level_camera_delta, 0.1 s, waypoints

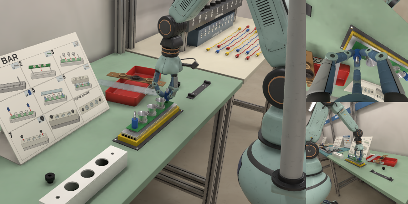R 80 570 1208, 0 100 0, -50 0 -86, 15, tips 0 -15 146, 14 8 146, -13 8 146. Base. Camera 647, 2 45 89, 100 -5 0

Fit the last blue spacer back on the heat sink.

R500508500500500500485t500505497i494496497m506497497 B500500500
